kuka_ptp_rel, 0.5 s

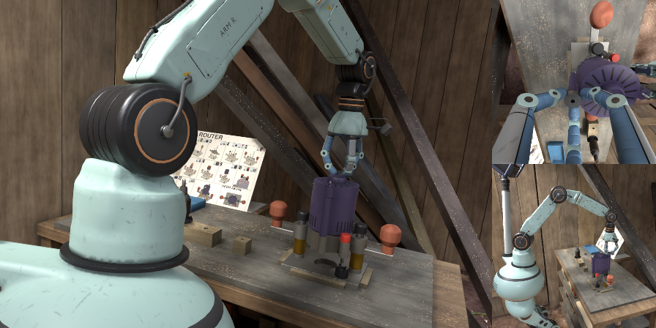R joints 36 30 84 5 60 -170, 444 -325 252, 0 -1 -100, -67 75 0, 24, tips 0 -22 147, 17 10 147, -16 9 147. Torso joints 277. Base. Camera -511 -214 422, 97 13 -18, 15 -98 9

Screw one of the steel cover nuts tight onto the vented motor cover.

PTP_REL {A1 0.06, A2 0.13, A3 -0.32, A4 0.05, A5 0.33, A6 22.74}
GRIP(6.4)
SET_thumb({thumb_x 0.0, thumb_y 11.3, thumb_z -5.3})
SET_index({index_x -14.2, index_y -9.0, index_z -7.8})
SET_middle({middle_x 13.1, middle_y -9.0, middle_z -8.0})
